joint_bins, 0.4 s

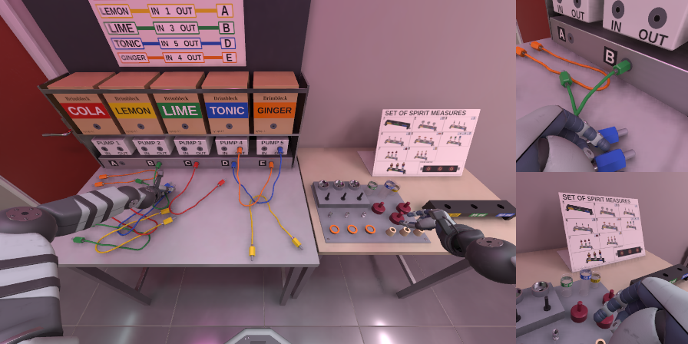R joints 139 112 65 137 75 30 -3, 406 -415 192, 52 37 -77, 57 -82 -1, 17, tips 13 19 105, 13 59 105, 6 36 62, -8 34 56. L joints 95 47 44 74 16 21 26, 658 382 25, 61 -43 -67, -39 -90 22, 16, tips 12 -19 105, 12 -60 105, 5 -37 62, -8 -34 55. Torso joints 813. Base. Head 0 45. Camera 129 -5 650, 71 0 -71, 0 -100 0

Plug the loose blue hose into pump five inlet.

128 134 131 129 129 126 124 53 128 128 128 128 128 128 128 128 128 128 128 128 149 142 126 156 138 139 126 74 128 128 128 130 132 129 128 128 128 128 128 128 128 128 128 128 128 128
